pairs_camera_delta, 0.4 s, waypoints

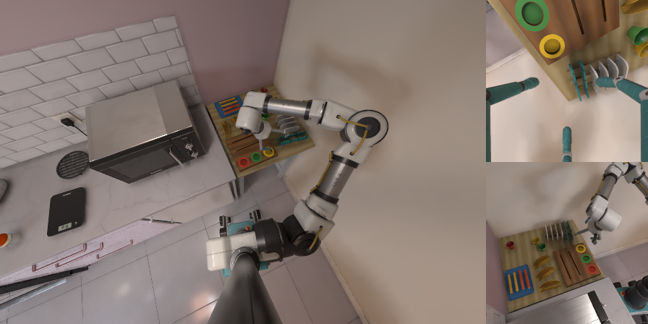R 163 -123 845, 50 10 86, 42 -90 -14, 103, tips 0 -57 200, 51 29 200, -51 29 200. Base. Camera 1815, 0 -38 -92

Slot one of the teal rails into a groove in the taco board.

position x=+64 y=-40 z=+42 rotation rx=-12.2 ry=-2.3 rz=-16.2 grip=-36 thumb thumb_x=+0 thumb_y=+20 thumb_z=+0 index index_x=-17 index_y=-10 index_z=+0 middle middle_x=+17 middle_y=-10 middle_z=+0 | base forward=+0 left=+0 turn_left=+0.0
